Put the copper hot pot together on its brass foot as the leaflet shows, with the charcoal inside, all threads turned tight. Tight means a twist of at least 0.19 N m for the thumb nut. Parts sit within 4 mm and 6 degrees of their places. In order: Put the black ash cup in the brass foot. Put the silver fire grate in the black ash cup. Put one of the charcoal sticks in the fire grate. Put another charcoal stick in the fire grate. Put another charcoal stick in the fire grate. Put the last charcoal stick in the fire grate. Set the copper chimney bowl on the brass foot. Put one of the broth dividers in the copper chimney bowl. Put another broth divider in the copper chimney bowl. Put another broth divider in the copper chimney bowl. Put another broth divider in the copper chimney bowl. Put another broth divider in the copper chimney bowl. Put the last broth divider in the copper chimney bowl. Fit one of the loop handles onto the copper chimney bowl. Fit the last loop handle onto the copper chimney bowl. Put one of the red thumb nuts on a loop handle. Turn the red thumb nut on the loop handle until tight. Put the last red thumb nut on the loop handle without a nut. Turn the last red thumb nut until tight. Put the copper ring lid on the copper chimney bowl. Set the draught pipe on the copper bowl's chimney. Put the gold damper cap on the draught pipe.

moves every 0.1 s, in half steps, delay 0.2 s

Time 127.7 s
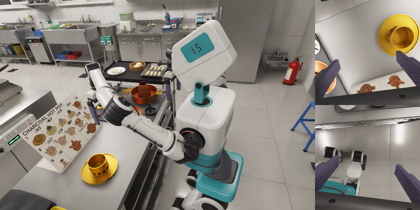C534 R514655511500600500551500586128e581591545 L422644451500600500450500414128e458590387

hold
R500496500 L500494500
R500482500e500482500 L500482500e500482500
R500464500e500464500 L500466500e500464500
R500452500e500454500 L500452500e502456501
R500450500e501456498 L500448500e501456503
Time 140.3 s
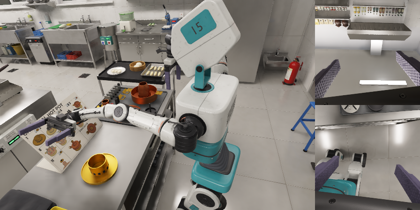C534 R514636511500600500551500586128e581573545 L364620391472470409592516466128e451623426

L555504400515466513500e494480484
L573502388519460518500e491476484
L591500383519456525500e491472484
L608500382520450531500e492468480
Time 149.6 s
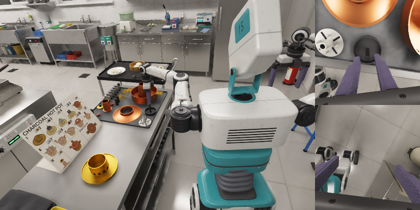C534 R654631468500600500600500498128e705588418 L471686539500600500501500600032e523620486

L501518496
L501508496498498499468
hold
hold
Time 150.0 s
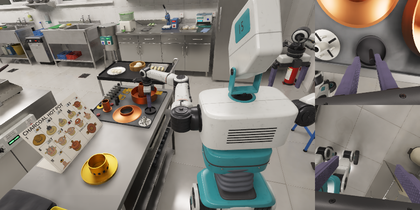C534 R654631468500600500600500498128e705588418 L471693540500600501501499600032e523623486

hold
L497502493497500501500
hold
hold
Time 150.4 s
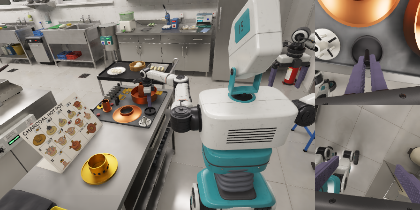C534 R654631468500600500600500498128e705588418 L471694540500600500500500600011e523623486

hold
L500494500
hold
hold
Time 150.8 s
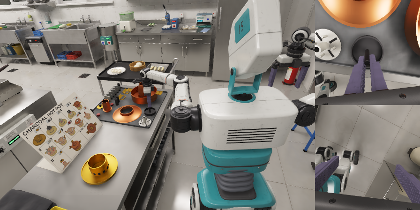C534 R654630468500600500600500498128e705588418 L471694539500600499500501600011e523623486

hold
hold
L500494500
hold
hold
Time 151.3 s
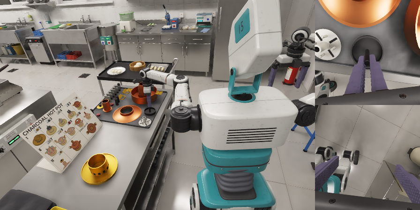C534 R654631468500600500600500498128e705588418 L471694539500600500500500600011e523623486

hold
L502480501
L500460500
L496440492
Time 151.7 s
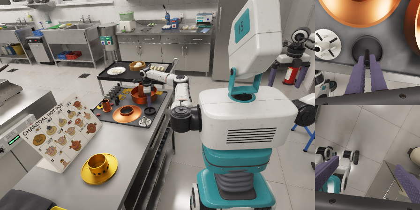C534 R654631468500600500600500498128e705588418 L471693539500600499500501600011e523623486

L488428478
L473432448
L459446417
L449456400
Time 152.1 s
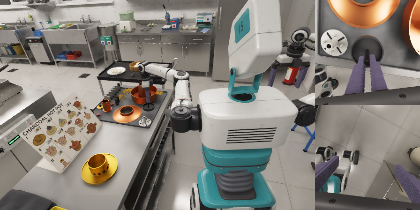C534 R654631468500600500600500498128e705588418 L469680536500600500500500600011e524617486

L445458395
L445462393
L446468391
L444474390
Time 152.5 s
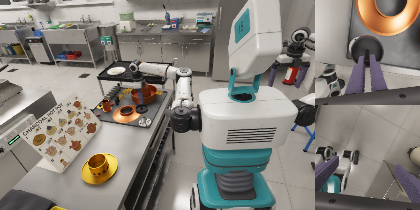C534 R654631468500600500600500498128e705588418 L458670515500600500500500600011e527611485

L442480389
L441488388
L441492388
L442496389
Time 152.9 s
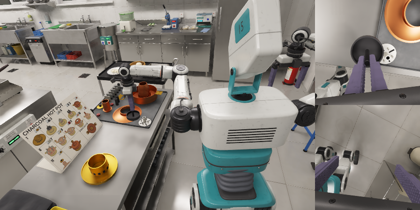C534 R654631468500600500600500498128e705588418 L446665491500600500500500600011e522607485

L442498389499498502500
L442498389
L442498389
L442498389
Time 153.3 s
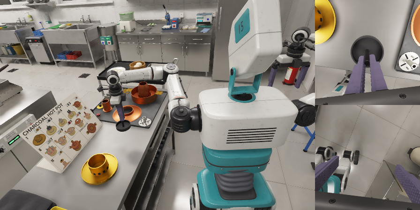C534 R654631468500600500600500498128e705588418 L434665466500600500499500600011e509604484

L444498390
L444504390
L445510393
L449518403
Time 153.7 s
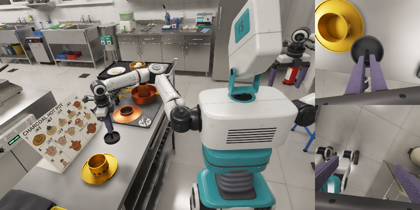C534 R654631468500600500600500498128e705588418 L422665442500600500499500600011e490601479

L458522419
L470518441
L481510463
L491504484
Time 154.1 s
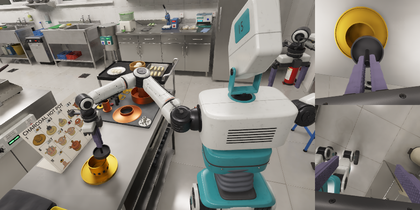C534 R654630468500600500600500498128e705588418 L412670422500600500499500600011e472600469

L498500496500500500500
L500498500
hold
hold
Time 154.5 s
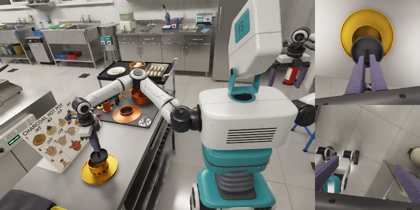C534 R654631468500600500600500498128e705588418 L410671418500600500499500600011e468601466

hold
hold
L500500500
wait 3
L493502500
L483508500
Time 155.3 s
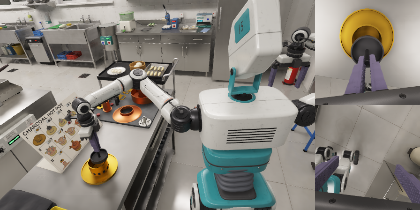C534 R654631468500600500600500498128e705588418 L410671418500600500499500600011e468601466

L476514503
L473516504501500503500
L482516502
L493514500
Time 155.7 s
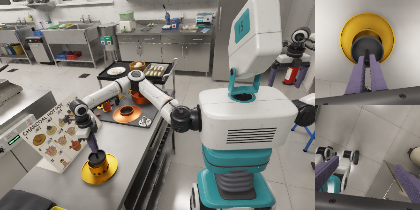C534 R654630468500600500600500498128e705588418 L406674419500600500499500600011e466602465

L499508502
L500502500
hold
hold
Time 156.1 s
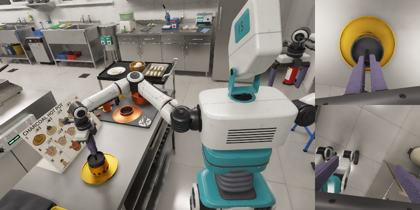C534 R654631468500600500600500498128e705588418 L404676419499600500499500600011e465603464

hold
L502502501
L502506501
L500510500
L500510500
L500510500
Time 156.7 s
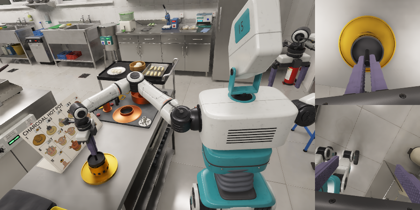C534 R654631468500600500600500498128e705588418 L404677419499600500499500600011e465603464

L501508498
L501508498
L500510500
L500510500
